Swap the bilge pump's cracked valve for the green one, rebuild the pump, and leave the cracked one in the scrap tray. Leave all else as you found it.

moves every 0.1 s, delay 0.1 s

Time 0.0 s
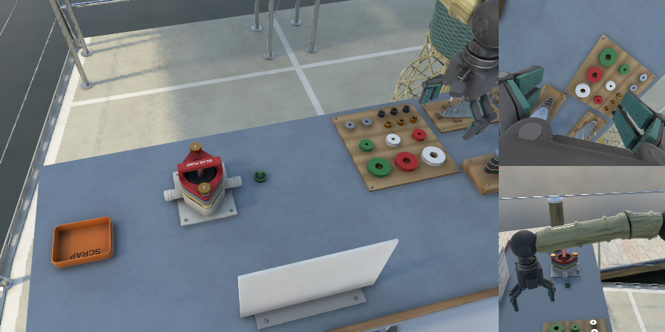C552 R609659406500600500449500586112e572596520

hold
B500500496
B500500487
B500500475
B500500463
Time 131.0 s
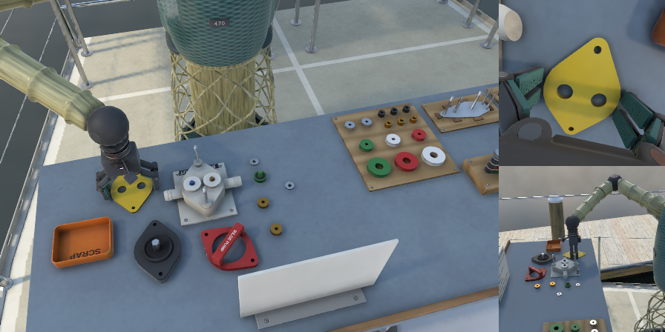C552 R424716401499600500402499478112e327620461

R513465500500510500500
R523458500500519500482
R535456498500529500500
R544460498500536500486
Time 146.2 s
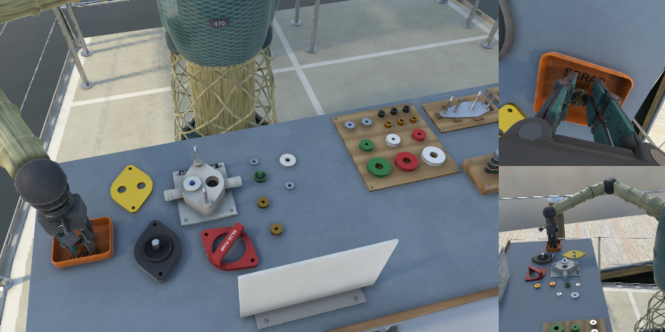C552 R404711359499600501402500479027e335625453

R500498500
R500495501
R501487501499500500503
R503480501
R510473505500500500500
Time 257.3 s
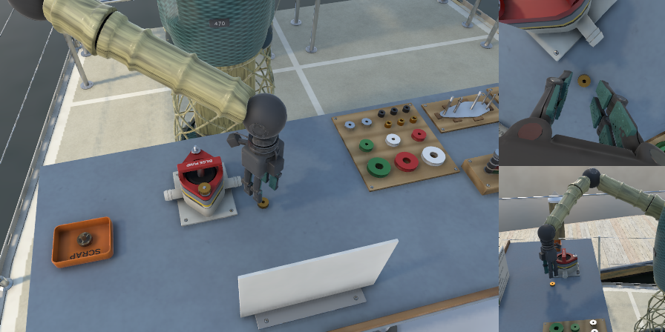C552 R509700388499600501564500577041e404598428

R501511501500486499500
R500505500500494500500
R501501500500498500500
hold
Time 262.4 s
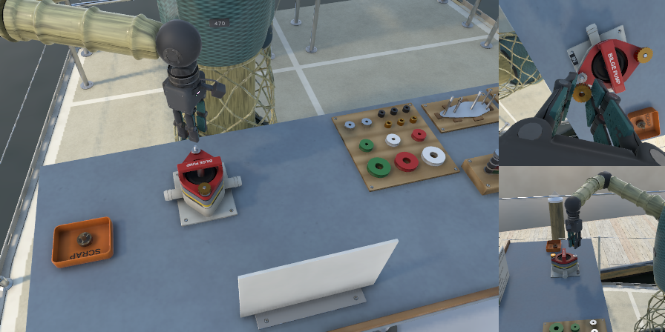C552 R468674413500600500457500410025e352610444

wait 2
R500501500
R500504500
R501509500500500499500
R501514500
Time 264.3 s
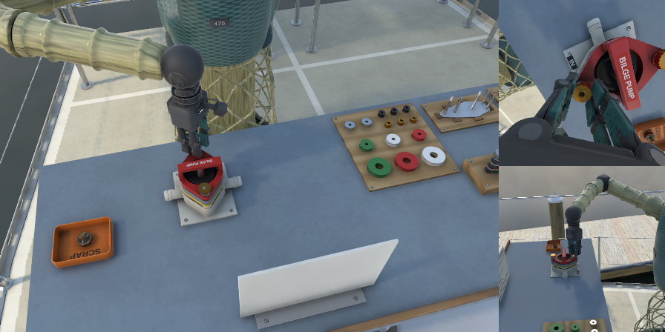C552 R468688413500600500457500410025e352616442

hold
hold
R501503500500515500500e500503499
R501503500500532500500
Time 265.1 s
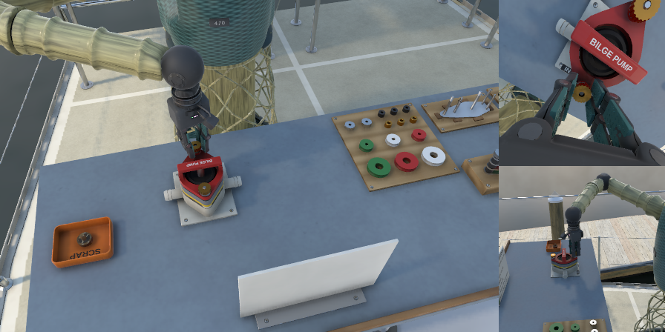C552 R468688413500600500406500467025e352613442

R502503500500550500500
R502503500500552499500e501495501
R501503500499551500500
R501503500500551500500
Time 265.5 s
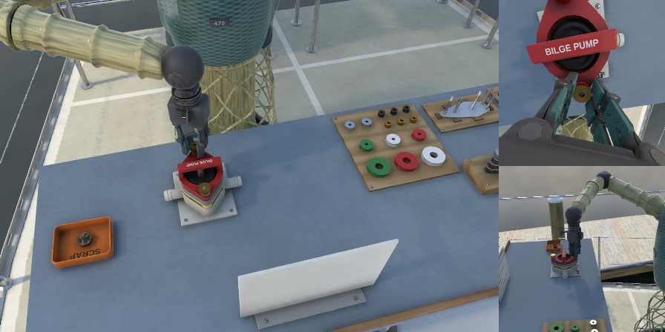C552 R468688413500600500409500541025e353610443

R502503500500551499500
R502503500499551500500e501493501
R502503500499551500500
R502503500499551499500
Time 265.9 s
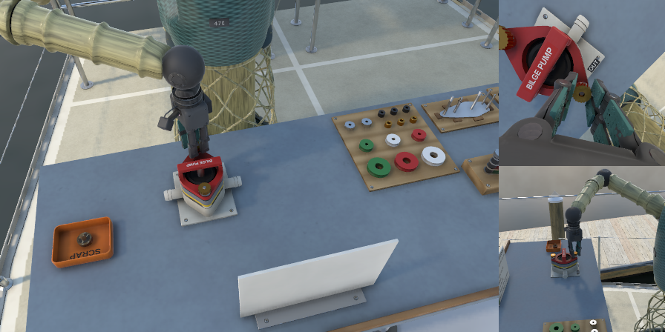C552 R468688413499600500463500593025e354606444

R502503500499551499500
R502503500499551500500e503493501
R502503500500551500500
R502503500499551500500
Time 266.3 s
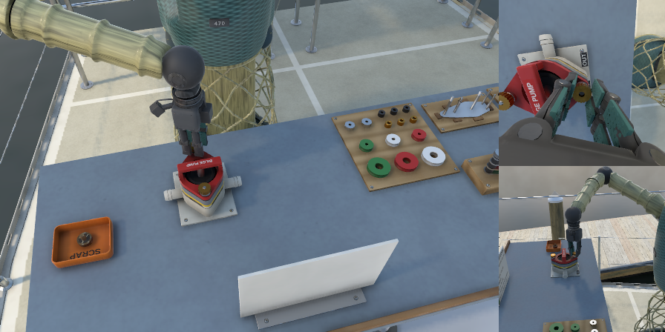C552 R468688413500600500538500593025e355602445

R502503500499551500500
R502503500500551500500
R502503500500551500500e505491501
R502503500500552500500
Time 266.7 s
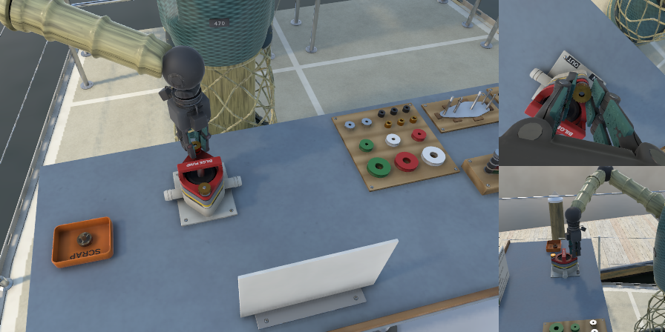C552 R468688413500600501592500540025e357596446

R502503500500553500500
R502503500499554500500
R501503500500554500500e506488503
R501503500500554500500
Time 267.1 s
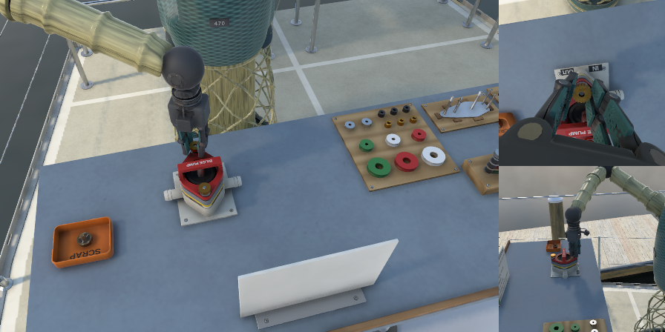C552 R468688413500600501593500462025e360590447

R501503500500552500500
R502503500500546500500e509488502
R502503500500537500500
R501503500500521500500
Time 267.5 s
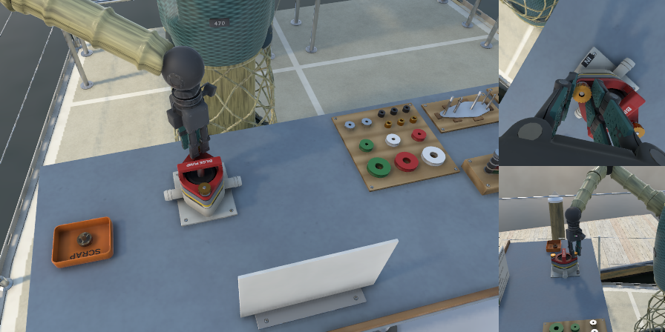C552 R468688413500600501548500412025e363584449

hold
hold
R501503500500500500512
hold
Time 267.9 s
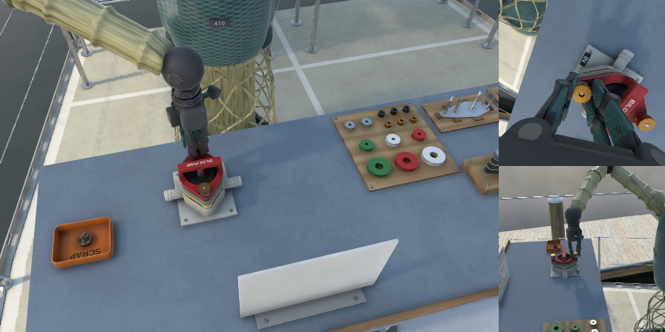C552 R468688413500600501543500410028e363584449

hold
hold
hold
R501500501500491500500
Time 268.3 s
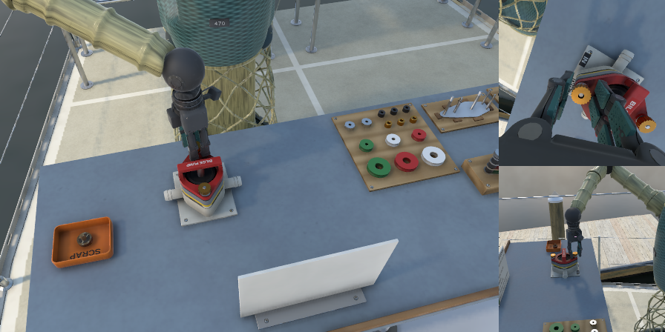C552 R468689413500600501543500410037e363584449

R501500500500476500500
R500500500500463500500
R500500500500454500500e491515496
R500500500500451500500
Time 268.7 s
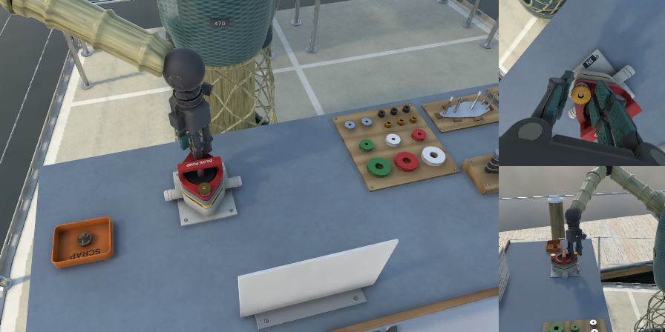C552 R468689413500600501582500443037e361589448

R500500500500450500500
R501500500500449500500e493516496
R500500500500449500500
R500500500500449500500
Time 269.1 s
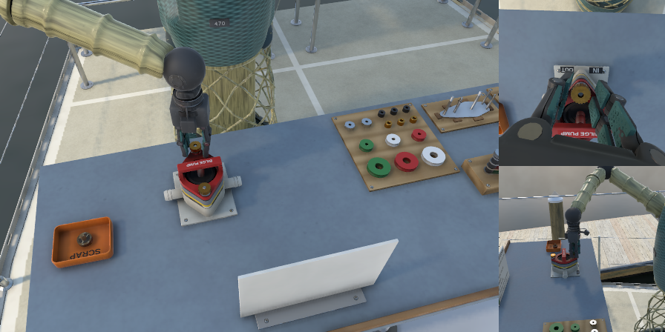C552 R468689413500600500599500517037e358595446

R500500500500449500500
R501500501500449500500e495514496
R501500500500449500500
R500500500500449500500
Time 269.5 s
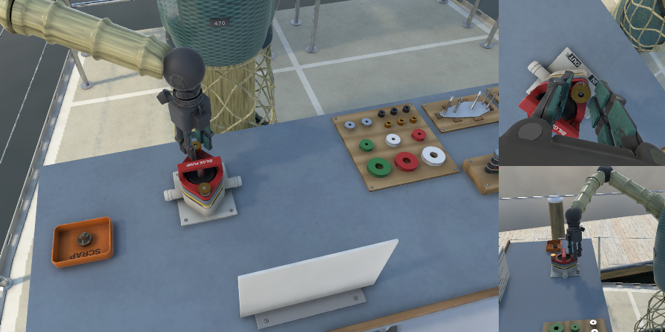C552 R468689413500600500559500581037e356600445

R500500500500449500500
R500500500500449501500e497512497
R500500500500449501500
R501500500500449500500
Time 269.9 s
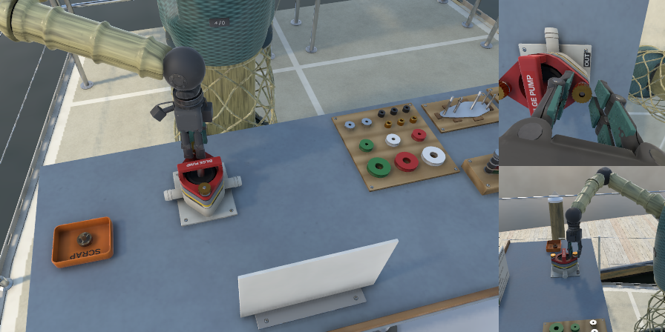C552 R468689413500600500485500599037e355605444

R501500501500449500500
R501500501500449500500e497512498
R500500500500449500500
R500500500500449500500
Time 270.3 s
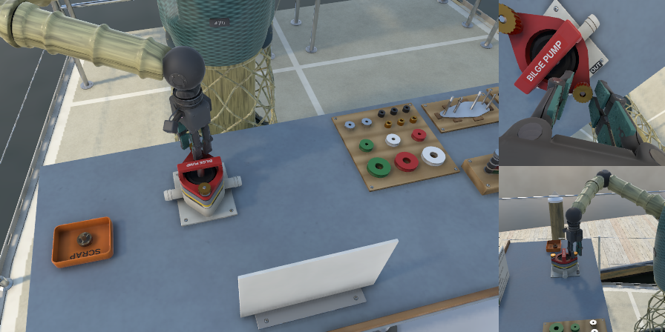C552 R468689413500600499420501559037e353610443

R500500500500449501500
R501500500500449501500e498510498
R501500500500449500500
R500500500500450500500
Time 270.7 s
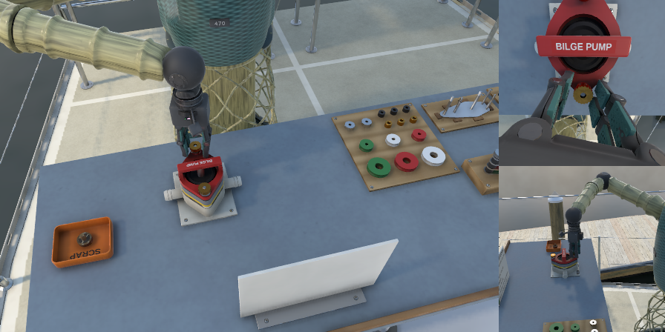C552 R468689413500600500401500486037e352613442

R500499500500449500500
R501500501500453501500e498509498
R500501501500459501500
R500500500500473500500
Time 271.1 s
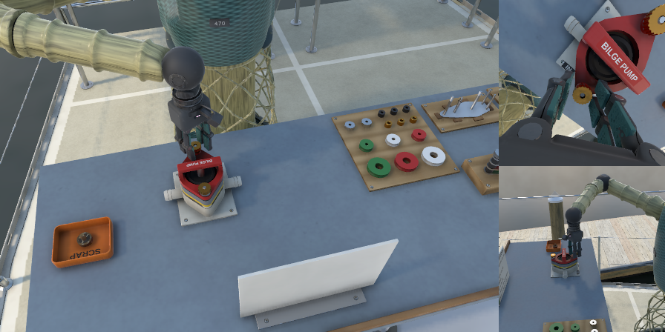C552 R468689413500600500434500425037e352617442

R500499500500489500500
hold
R501500500500500500463
hold
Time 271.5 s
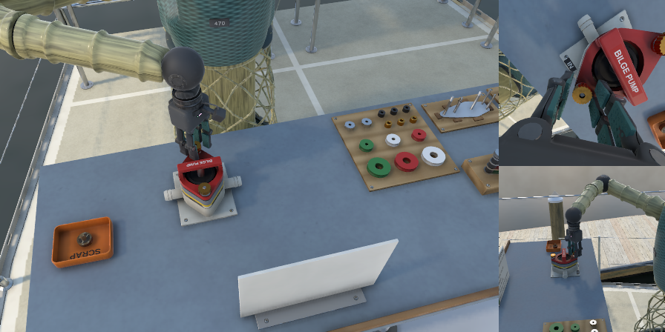C552 R468689413501600500442500419036e352617442

hold
hold
hold
hold
R501500501500515500500
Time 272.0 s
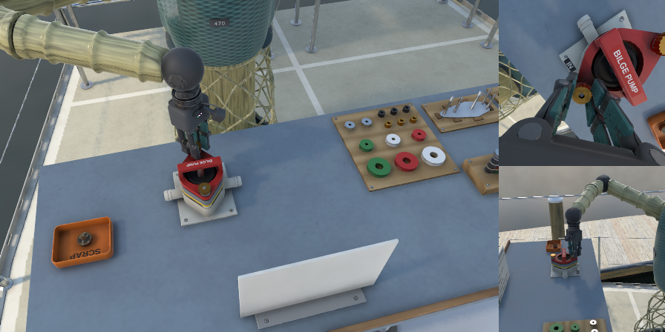C552 R468689413501600500442500419025e352617442

R501500501500531500500
R501500501500542500500e500495501
R501500501500549500500
R501500501500551500500
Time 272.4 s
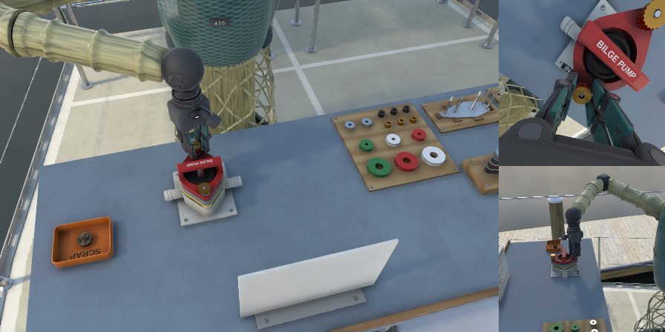C552 R468689413500600500410500456025e352614442

R501500501500552500500e502493501
R501500501500551500500
R502500501500552500500
R502500501500551500500
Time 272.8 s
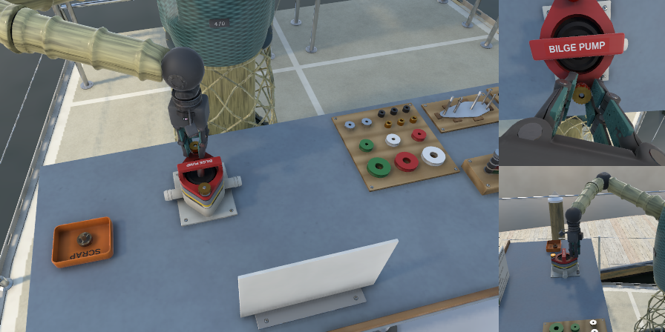C552 R467689413500600500405500532025e353610443

R502500501500551500500e501493501
R502500501500552500500
R502500501500552499500
R502500501499552500500
